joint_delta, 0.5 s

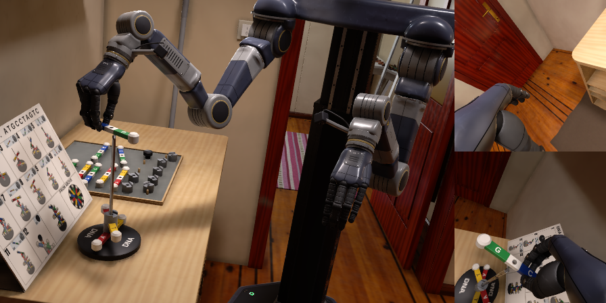R joints 15 56 16 77 1 -96 -22, 603 -397 1052, 2 1 -100, 99 -11 2, 10, tips 15 34 124, 23 60 125, 6 59 126, -10 43 56, -22 42 51. L joints -9 18 -5 114 -7 -96 12, 472 126 951, 0 0 -100, -100 0 0, 96, tips 15 12 123, 21 -106 124, 4 -106 125, -13 -107 122, -28 -104 102. Torso joints 615. Base. Camera 1460 254 1417, -87 -35 -35, -41 90 12

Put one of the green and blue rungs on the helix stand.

R499471507532510500495490t501525490i498488495m499487493r500500500l500500500 B500500500
